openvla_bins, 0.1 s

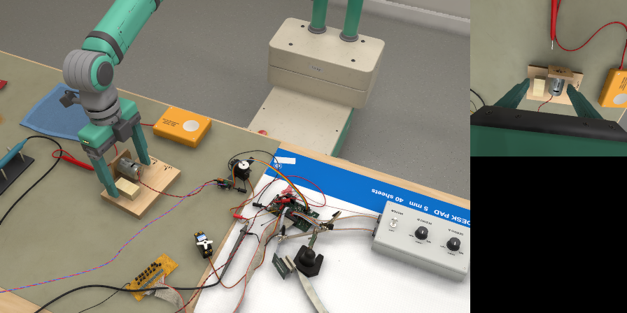R -234 41 1141, 14 73 67, 53 -63 57, 98. Camera 912, 0 -68 -74

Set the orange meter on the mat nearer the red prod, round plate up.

129 117 118 128 128 128 196
